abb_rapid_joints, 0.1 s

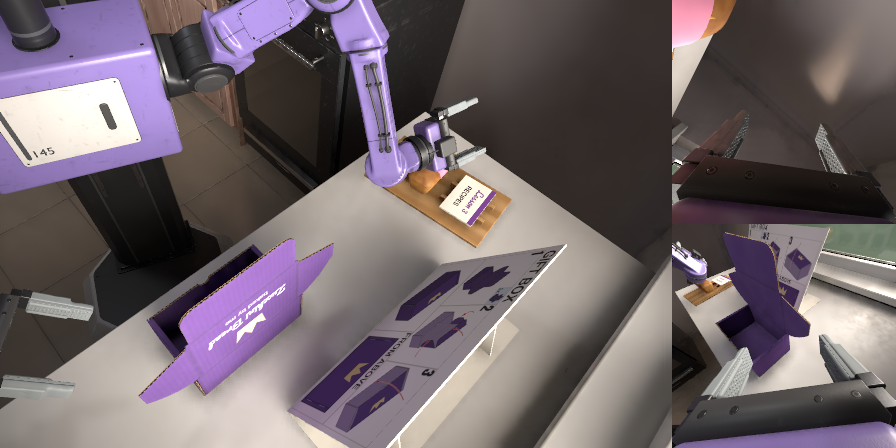R joints 118 54 68 112 126 34 -48, 524 -43 222, 29 81 -50, 95 -29 8, 94. L joints 156 42 -34 113 8 109 -116, 313 720 178, -12 99 7, -58 -13 81, 94. Torso joints 642. Base. Camera 825 149 828, -49 27 -83, 39 92 7
T_ROB_R: MoveAbsJ [117.6,54.3,67.6,112.3,125.8,33.7,-48.4], vmax, fine, tool0;
T_ROB_R: g_MoveTo 94.0;
T_ROB_L: MoveAbsJ [156.1,41.5,-33.9,113.3,8.0,109.4,-115.9], vmax, fine, tool0;
T_ROB_L: g_MoveTo 94.0;
Set_torso [642.1];
Set_base [0.0,0.0,0.0];

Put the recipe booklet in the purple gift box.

T_ROB_R: MoveAbsJ [117.8,54.3,67.6,112.3,125.8,33.8,-48.4], vmax, fine, tool0;
T_ROB_L: MoveAbsJ [160.3,49.6,-23.9,101.3,26.1,109.5,-124.3], vmax, fine, tool0;
Set_torso [640.5];
